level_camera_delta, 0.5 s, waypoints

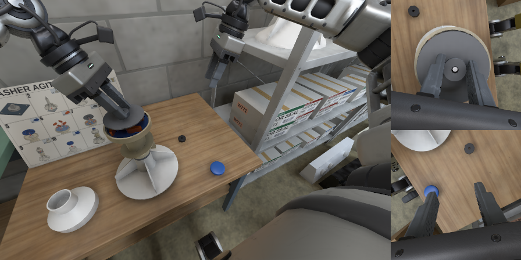R 47 198 413, -32 95 -5, -14 0 99, 48. L -180 216 286, 41 91 4, 10 0 -100, 28. Base. Camera 516, 0 71 71, 100 0 0

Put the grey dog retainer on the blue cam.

R500500500500500500500 L500510500500500500472 B500500500
